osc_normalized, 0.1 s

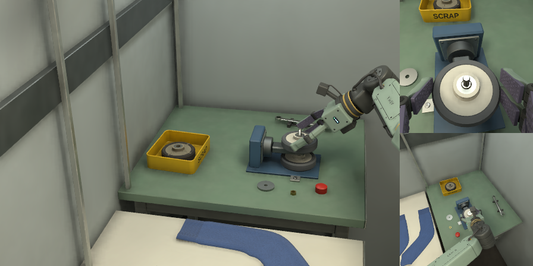R 681 -112 83, 72 -18 -67, -24 -97 0, 88. Camera 726 1209 766, 14 -88 -45, -99 -14 -3

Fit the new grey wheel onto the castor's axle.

[0.000, 0.000, 0.000, 0.000, 0.000, 0.000, -0.31]
